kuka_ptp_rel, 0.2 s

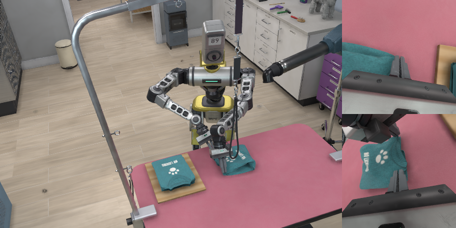R joints 99 22 -113 95 -127 30 84, 558 38 930, 56 52 -64, 40 -85 -35, 3. L joints 90 -1 -97 33 -110 70 60, 694 88 932, 47 17 -87, 35 -94 0, 2. Torso joints 374. Base. Camera 1981 96 2189, -81 -16 -57, -14 99 -8

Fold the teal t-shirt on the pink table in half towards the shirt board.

R: GRIP(0.0)
L: PTP_REL {A1 0.01, A2 0.15, A3 -0.02, A4 0.24, A5 -0.02, A6 0.01, A7 0.10}
L: GRIP(9.2)
